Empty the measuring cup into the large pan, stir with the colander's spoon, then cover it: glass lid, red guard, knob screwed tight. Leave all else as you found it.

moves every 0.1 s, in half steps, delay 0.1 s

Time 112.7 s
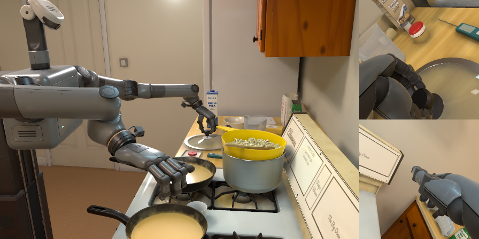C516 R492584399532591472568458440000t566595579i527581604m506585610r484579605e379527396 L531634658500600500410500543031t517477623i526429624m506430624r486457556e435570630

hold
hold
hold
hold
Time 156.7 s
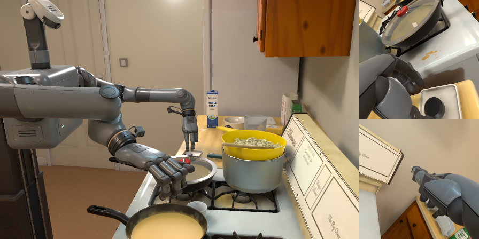C516 R492584399531591472568458440000t566595579i527581604m506585610r484579605e379527396 L505633600500600500484500599052t516488624i527419625m506418624r487460566e418576637

hold
hold
hold
hold
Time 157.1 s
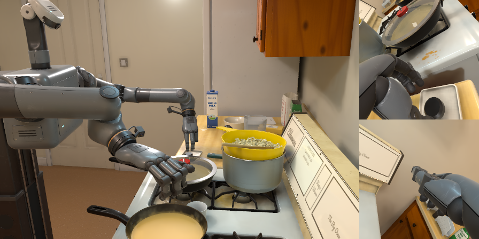C516 R492584399531591472568458440000t566595579i527581604m506585610r484579605e379527396 L505633600500600500484500599052t516488624i527419625m506418624r487460566e418576637

L500508500t500499500i500501500
L500516500t501494500i500503500m500503500r500500499
L500526500502498499500t500498500i500501500m500501500r500500501
L501532502t500501500m500501500
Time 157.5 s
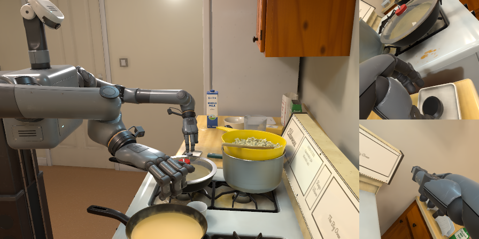C516 R492584399532591472568458440000t566595579i527581604m506585610r484579605e379527396 L505636600500600500484500599048t517485624i526421625m506420624r487460566e418576637

L500534500500500500500t500502500i500499500r500500501
L500530500
L500522500
L500512500
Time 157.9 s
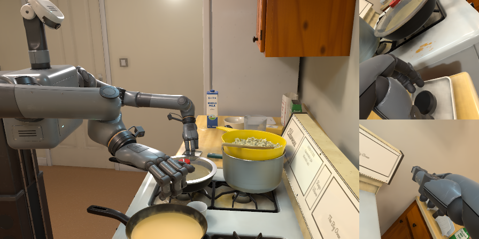C516 R492584399531591472568458440000t566595579i527581604m506585610r484579605e379527396 L505643600500600500484500599049t517486624i527420625m506420624r487460567e419579635

hold
hold
L500500500
hold
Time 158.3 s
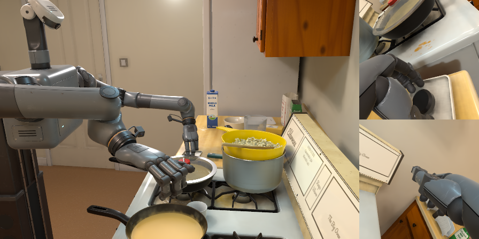C516 R492584399532591472568458440000t566595579i527581604m506585610r484579605e379527396 L505644600500600500484500599049t517486624i527420625m506420624r487460567e419580635

hold
hold
hold
hold
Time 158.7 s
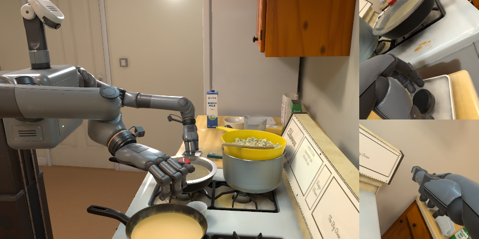C516 R492584399531591472568458440000t566595579i527581604m506585610r484579605e379527396 L505644600500600500484500599049t517486624i527420625m506420624r487460567e419580635

Lt500495500i500505500m500505500
Lt500489500i499511500m500510500
Lt500488500i499512500m500512500
Lt500496499i500502499m500502499r500500499
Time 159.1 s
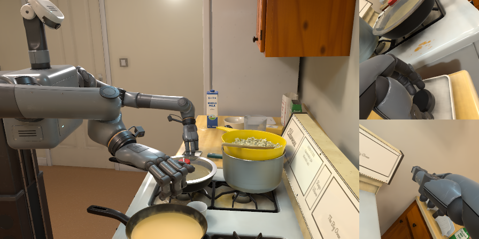C516 R492584399531591472568458440000t566595579i527581604m506585610r484579605e379527396 L505644600500600500484500599036t517480624i526427625m506427625r487460567e419580635

Lt501490498i500504499m500502499r500500497
Lt502482495i499507498m500505498
Lt502481495i499510498m500507498r500500497
Lt502481495i499513497m500510497r500500497
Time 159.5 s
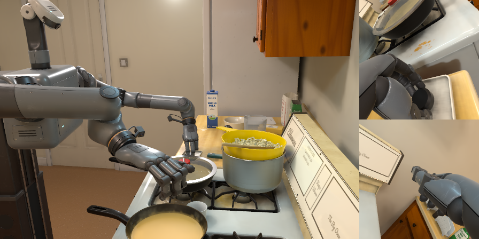C516 R492584399531591472568458440000t566595579i527581604m506585610r484579605e379527396 L505644600500600500484500599032t517476623i526427625m506428624r487460565e419580635

Lt501487497i499510498m500507498r500500497
Lt501488497r500500497
Lr500500497
hold
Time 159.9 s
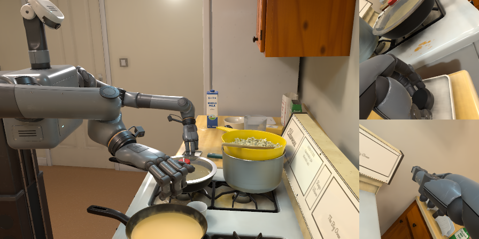C516 R492584399531591472568458440000t566595579i527581604m506585610r484579605e379527396 L505644600500600500484500599032t517477623i526428625m506429624r487460561e419580635

Lr500499497
hold
hold
Lm500505499r500499499
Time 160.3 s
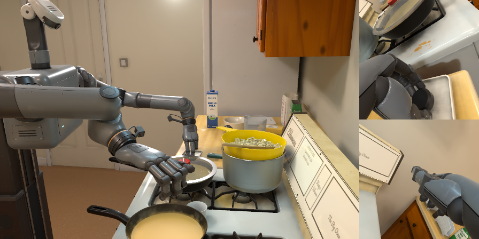C516 R492584399531591472568458440000t566595579i527581604m506585610r484579605e379527396 L505644600500600500484500599032t516477623i526428625m506429624r487459558e419580635

hold
L499496498
L499488498
L499476498
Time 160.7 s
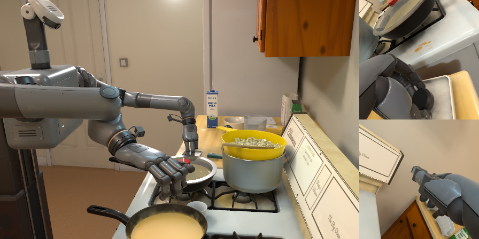C516 R492584399531591472568458440000t566595579i527581604m506585610r484579605e379527396 L505643600500600500484500599032t516477623i526428625m506429624r487458557e419580635

L499462498500498500500
L499446490500492500500
L497432476500484500500
L496422459500472500500e480466523
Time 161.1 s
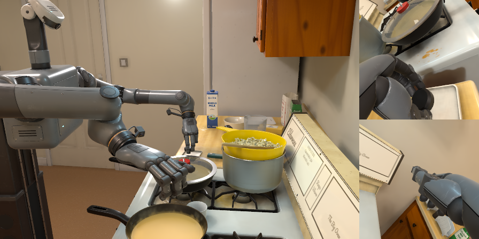C516 R492584399531591472568458440000t566595579i527581604m506585610r484579605e379527396 L505633598500600501479500598032t516477623i526428625m506429624r487458557e418577637

L494416441498460501500t502485497m500506498r500499499e476460524
L494412429497450500500t503483497i499510498m500507498
L494412423499444498500t503481496i499511498m500508498
L495418417498444501500t503480495i499512497m500509497
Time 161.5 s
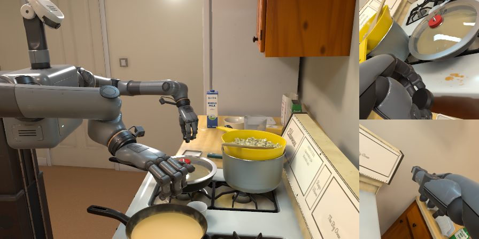C516 R492584399531591472568458440000t566595579i527581604m506585610r484579605e379527396 L504615585500600501449500586032t517477623i526428625m506429624r486457556e413569642

L493432413498444501500
L495452412497446500500
L495472409497450500500
L495488406498452501500
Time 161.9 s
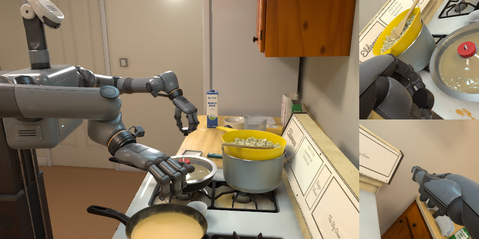C516 R492584399531591472568458440000t566595579i527581604m506585610r484579605e379527396 L502601566500600500419500558032t517477623i526428624m506430624r486457556e416566641

L495500406500452500500
L494506405499452498500
L494508402499454498500
L495508409500458500500
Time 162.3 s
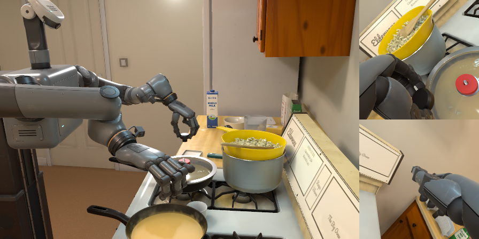C516 R492584399531591472568458440000t566595579i527581604m506585610r484579605e379527396 L501601544500600500403500525031t517477623i526428624m506430624r486457556e431576629

L496506422500462500500
L494504439500470500500
L496504459500482500500
L497502479499490498500
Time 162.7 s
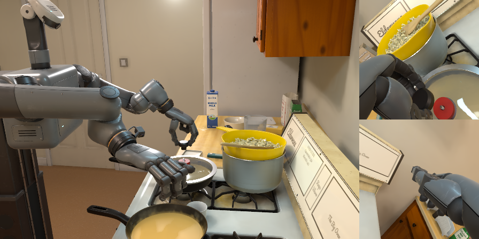C516 R492584399531591472568458440000t566595579i527581604m506585610r484579605e379527396 L500603528500600500400500500031t517477623i526428624m506430624r486457556e444582611

Lt501484496i499510498m500507498
Lt501487497i499509498m500505498
hold
hold
